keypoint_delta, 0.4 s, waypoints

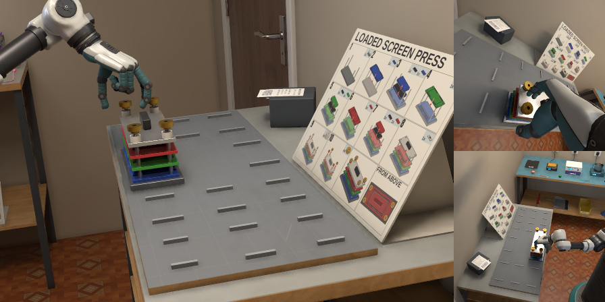R -243 331 1364, 0 100 0, 99 0 -11, 69, tips 15 4 125, 24 87 126, 6 89 125, -10 41 64, -22 40 58. Base. Camera 1327, -2 32 95, 100 7 0

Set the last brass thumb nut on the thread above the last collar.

R501474505496499491507499509t500500500i500505500m500500500r500499502l501499502
